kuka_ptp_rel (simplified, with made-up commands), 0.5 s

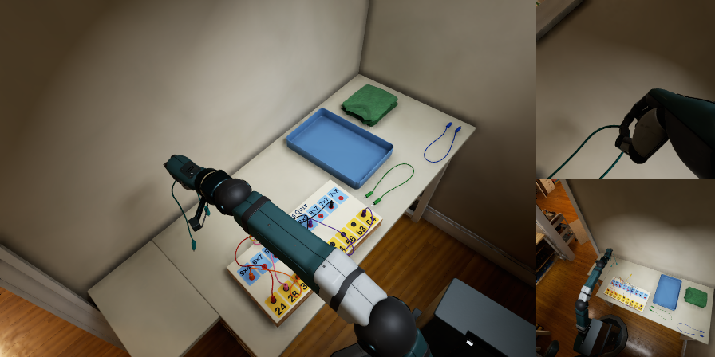R joints 92 25 63 18 -3, 47 -745 432, -5 -60 -80, 1 -80 60, 0, tips 17 38 106, 20 47 107, 6 45 63. Torso joints 486. Base. Camera 265 -186 1098, -42 -44 -79, -65 76 -8

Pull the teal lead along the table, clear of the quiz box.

PTP_REL {A1 -0.13, A2 -0.01, A3 0.03, A4 -0.02, A5 -0.03}
GRIP(0.4)
SET_base({forward -145.9, left 0.0, turn_left 0.00})
